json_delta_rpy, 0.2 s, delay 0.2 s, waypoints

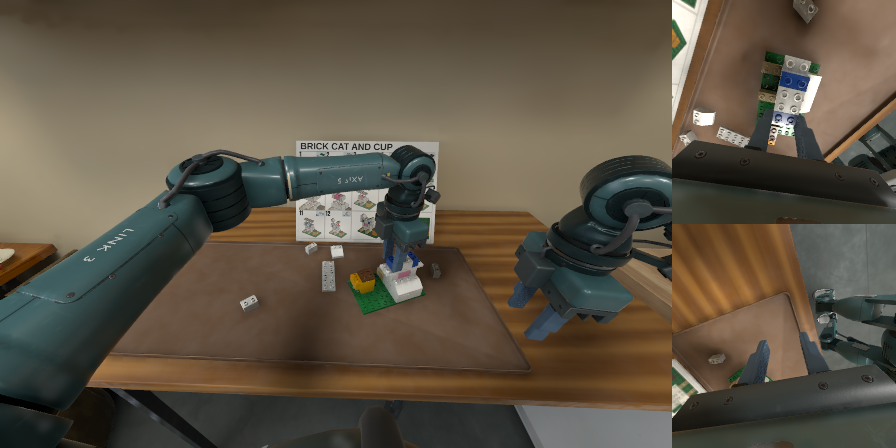R 360 -242 132, 0 -1 -100, -100 0 0, 42. L 489 -52 98, 0 0 -100, -88 -47 0, 30. Base. Camera 116 14 442, 81 13 -57, 16 -99 0

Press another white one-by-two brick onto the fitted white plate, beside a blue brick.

{"right": {"position": {"x": 0.3, "y": 0.9, "z": -0.8}, "rotation": {"roll": -0.3, "pitch": 0.3, "yaw": 0.7}}, "left": {"position": {"x": 0.0, "y": -0.1, "z": -1.1}, "rotation": {"roll": 0.6, "pitch": -0.3, "yaw": 0.0}, "grip": 0.36}, "base": {"forward": -0.6, "left": -0.3, "turn_left": 0.0}}
